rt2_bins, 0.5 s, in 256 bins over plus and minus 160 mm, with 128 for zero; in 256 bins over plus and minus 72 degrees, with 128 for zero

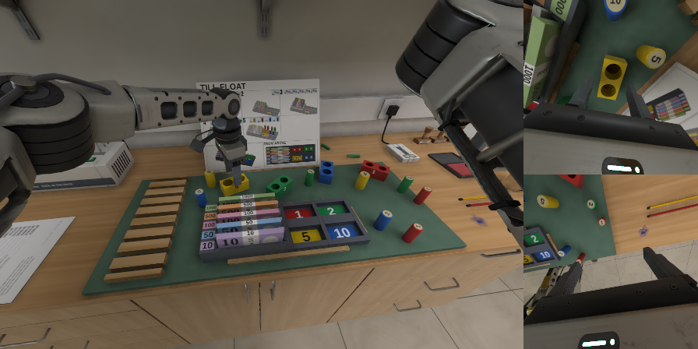R 381 -527 221, 0 0 -100, 0 -100 0, 110. L 558 17 74, 0 0 -100, 94 35 0, 58. Base. Camera 124 -11 436, 76 -10 -65, -13 -99 0

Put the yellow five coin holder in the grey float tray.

0 128 128 128 128 128 128 0 128 128 111 128 128 128 121 128 128 128
